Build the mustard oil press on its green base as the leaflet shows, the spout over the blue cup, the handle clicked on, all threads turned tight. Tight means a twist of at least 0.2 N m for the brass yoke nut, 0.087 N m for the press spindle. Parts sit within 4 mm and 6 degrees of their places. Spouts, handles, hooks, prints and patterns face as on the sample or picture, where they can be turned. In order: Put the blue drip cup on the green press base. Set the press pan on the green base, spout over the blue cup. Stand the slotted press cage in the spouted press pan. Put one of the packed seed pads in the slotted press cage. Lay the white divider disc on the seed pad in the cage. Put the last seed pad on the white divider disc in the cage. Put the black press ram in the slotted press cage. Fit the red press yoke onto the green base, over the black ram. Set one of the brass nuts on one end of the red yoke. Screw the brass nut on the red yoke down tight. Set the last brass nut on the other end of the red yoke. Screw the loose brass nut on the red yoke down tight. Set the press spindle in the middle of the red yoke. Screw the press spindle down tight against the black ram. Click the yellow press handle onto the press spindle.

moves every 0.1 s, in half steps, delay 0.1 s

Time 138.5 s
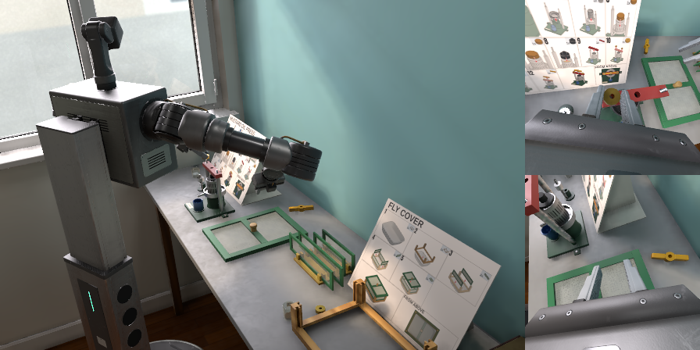C525 R489719693478574563595500533040e521649592 L433701745571571507509500400029e331638776

hold
hold
hold
L500500500
L500504500
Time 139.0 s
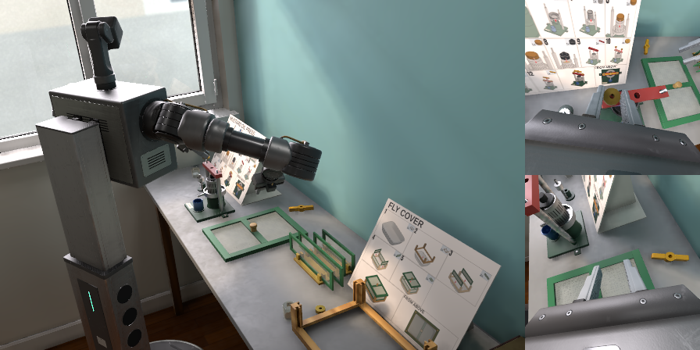C525 R489719693478574563595500533040e521649592 L433701745571570507509501400029e331638776

L500506500
L500508500
L500510500
L500512500
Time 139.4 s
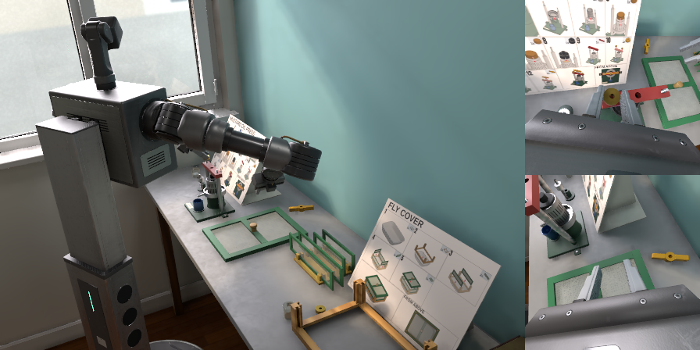C525 R489719693478574563595500533040e521649592 L433702745571570507509501400029e330640775

L500498500
hold
L500492500
hold
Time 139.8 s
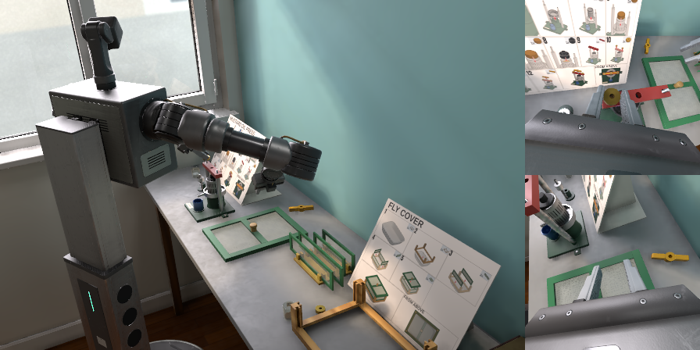C525 R489719693478574563595500533040e521649592 L433702745571570507509501400029e331640775

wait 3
L499502502
L497504501
L498506499
L500504500
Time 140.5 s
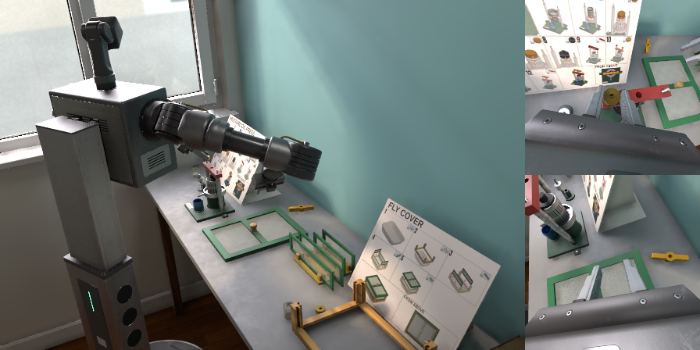C525 R489719693478574563595500533040e521649592 L432703745571570507509500400029e330640775

L500504500
L500504500
L500506500
L500504500
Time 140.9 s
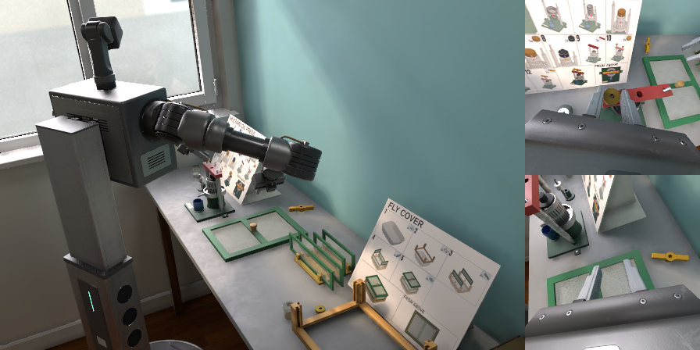C525 R489719693478574563595500533040e521649592 L433704745571570507509501400029e330641775

L500504500
L500504500
L500506500
hold
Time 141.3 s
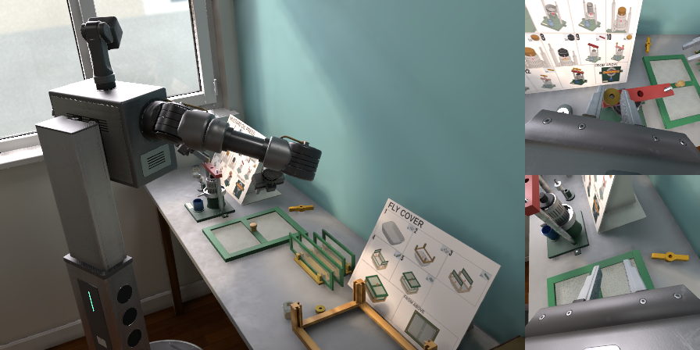C525 R489719693478574563595500533040e521649592 L432704745571570507509501400029e330642775

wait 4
L501506498
hold
L498504499
L497504501
hold
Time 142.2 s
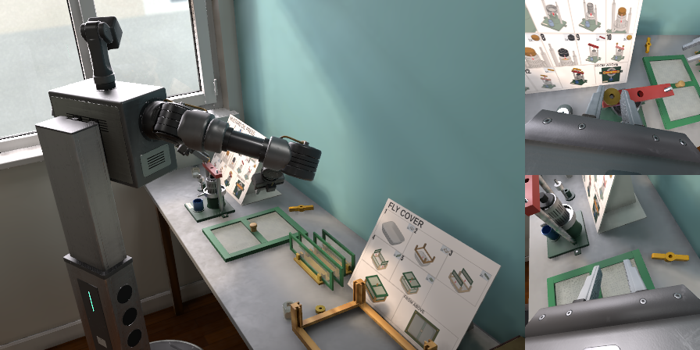C525 R489719693478574563595500533040e521649592 L432704745571570507509500400029e330642775

L499506502
hold
L501504503
hold
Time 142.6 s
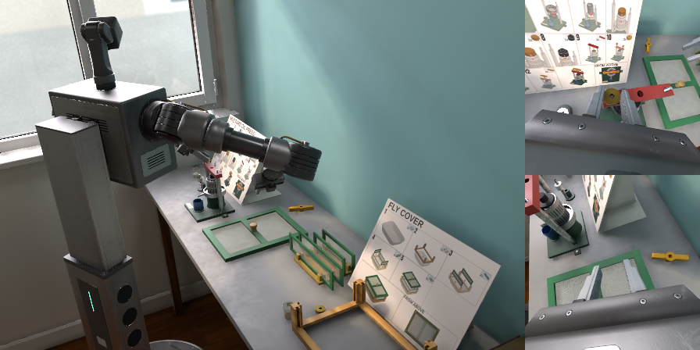C525 R489719693478574563595500533040e521649591 L432704745571570507509500400029e330642775

L502506504
L503506502
L504506501
hold
L503504499
